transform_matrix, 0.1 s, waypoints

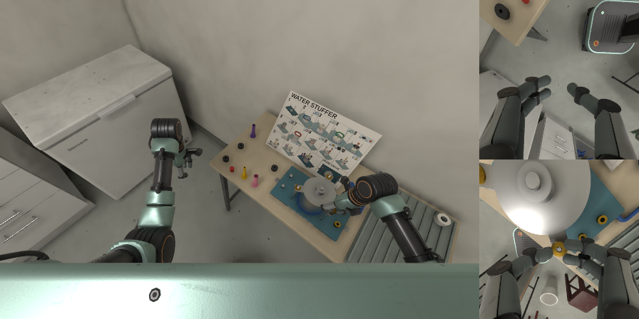R 350 -346 948, 5 7 -100, 8 -100 -6, 13, tips 0 -17 130, 12 15 131, -12 12 130. L 498 209 992, 0 0 -100, -100 1 0, 24, tips 0 21 145, 12 -20 146, -12 -20 147. Base. Head 0 57. Camera 123 -1 1654, 54 0 -84, 0 -100 0
right matrix: 0.996 0.076 0.054 0.350 0.072 -0.995 0.067 -0.346 0.059 -0.063 -0.996 0.948; gripper: 0.013; thumb: 0.000 -0.017 0.130; index: 0.012 0.015 0.131; middle: -0.012 0.012 0.130
left matrix: -0.007 -1.000 0.000 0.498 -1.000 0.007 -0.002 0.209 0.002 0.000 -1.000 0.992; gripper: 0.024; thumb: 0.000 0.021 0.145; index: 0.012 -0.020 0.146; middle: -0.012 -0.020 0.147
base: 0.000 0.000 0.000
head: 0.001 1.001

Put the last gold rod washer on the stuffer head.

right matrix: 0.996 0.075 0.046 0.351 0.073 -0.996 0.057 -0.346 0.050 -0.053 -0.997 0.941; gripper: 0.000; thumb: 0.000 -0.012 0.127; index: 0.012 0.009 0.129; middle: -0.012 0.010 0.129
left matrix: -0.007 -1.000 -0.002 0.497 -1.000 0.007 -0.005 0.209 0.005 0.002 -1.000 0.992; thumb: 0.000 0.020 0.145
head: -0.008 1.000
